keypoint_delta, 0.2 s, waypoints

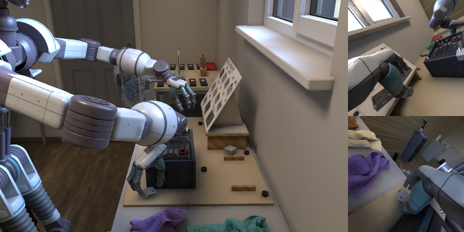R -109 680 1038, -1 100 -1, -88 -1 -47, 58, tips 21 18 153, 33 97 154, 9 97 155. L 43 555 1541, 31 88 -35, -57 47 67, 58, tips 22 -18 153, 34 -97 155, 9 -97 155. Base. Camera 1588, -1 37 93, 100 3 0

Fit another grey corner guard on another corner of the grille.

R499514500506499502498500498t500499500i500500500m500500500 L500500500502498497497502503t500500500i500500500 B500500500
